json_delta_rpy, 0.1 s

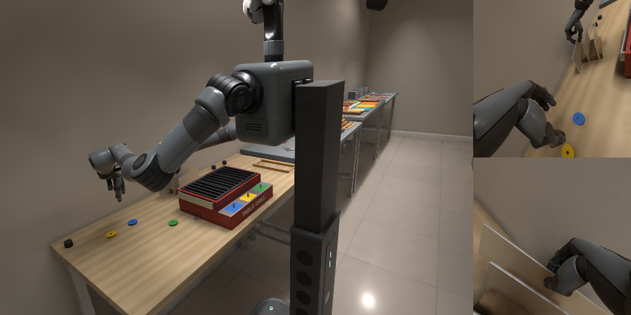R 738 -94 103, 8 2 -100, 97 23 8, 9, tips 17 34 123, 25 59 125, 6 60 124, -13 40 66. L 620 308 169, 0 0 -100, -81 59 0, 52, tips 17 -12 124, 27 -81 125, 6 -81 124, -13 -40 66. Base. Camera -381 810 656, 57 -75 -33, -81 -58 -6

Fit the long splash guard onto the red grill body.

{"right": {"grip": 0.01, "thumb": {"thumb_x": 0.0, "thumb_y": 2.7, "thumb_z": 0.0}, "index": {"index_x": -0.2, "index_y": -1.9, "index_z": 0.0}, "middle": {"middle_x": 0.0, "middle_y": -1.7, "middle_z": 0.0}}, "left": {"grip": 0.55}}
